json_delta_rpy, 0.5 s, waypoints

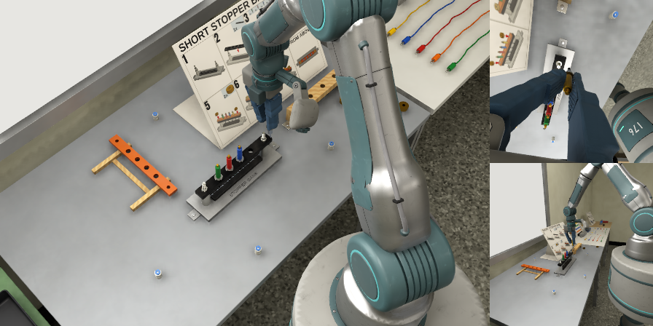R 493 -155 160, -10 -2 -100, -99 -9 10, 10. Camera -98 416 1187, 43 -36 -82, -64 -77 0

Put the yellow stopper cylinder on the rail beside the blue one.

{"arm": {"position": {"x": 18.4, "y": 48.0, "z": -11.0}, "rotation": {"roll": 0.2, "pitch": 1.2, "yaw": 0.0}, "grip": 0.00}}
